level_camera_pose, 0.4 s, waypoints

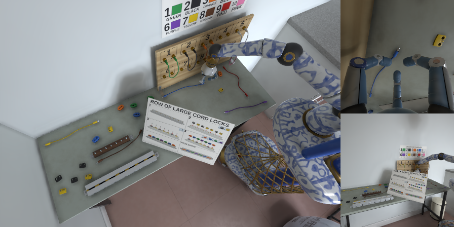R 265 954 675, 0 100 1, 36 1 -93, 28, tips 0 -22 133, 19 11 132, -19 11 132. Base. Camera 1016, 4 91 41, 100 -4 0
R566739419500600501536501407028t500500500i500500500m500500500 B500500500

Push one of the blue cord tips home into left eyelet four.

R566749418500600501538501407028
